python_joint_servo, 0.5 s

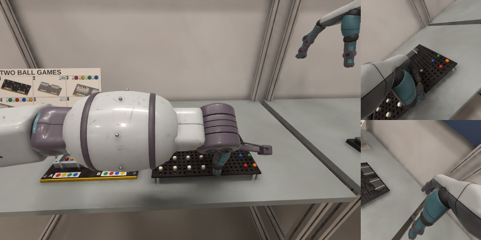R joints 41 90 32 94 90 -89 4, 603 -676 1138, 0 0 -100, 100 0 0, 119, tips 21 -14 152, 30 130 154, 6 130 155. L joints 128 6 -93 113 52 -76 79, 570 -293 840, 1 -2 -100, -82 57 -2, 0, tips 24 -44 133, 27 -71 135, 8 -54 88. Torso joints 272. Base. Head -23 31. Camera 263 -35 1244, 79 -34 -52, -39 -92 0
right.servo_j([0.713, 1.564, 0.559, 1.640, 1.564, -1.559, 0.066])
right.gripper.move(0.119)
right.move_thumb(0.021, -0.014, 0.152)
right.move_index(0.030, 0.130, 0.154)
right.move_middle(0.006, 0.130, 0.155)
left.servo_j([2.226, 0.105, -1.630, 1.978, 0.911, -1.333, 1.375])
left.gripper.move(0.000)
left.move_thumb(0.024, -0.044, 0.133)
left.move_index(0.027, -0.071, 0.135)
left.move_middle(0.008, -0.054, 0.088)
torso.move(0.272)
base.move(0.000, 0.000, 0.000)
head.move(-0.405, 0.544)

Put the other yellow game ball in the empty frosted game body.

right.servo_j([0.713, 1.566, 0.560, 1.639, 1.565, -1.560, 0.066])
left.servo_j([2.257, 0.246, -1.597, 2.010, 0.974, -1.276, 1.250])
left.move_thumb(0.025, -0.047, 0.132)
left.move_index(0.028, -0.069, 0.134)
left.move_middle(0.009, -0.054, 0.082)
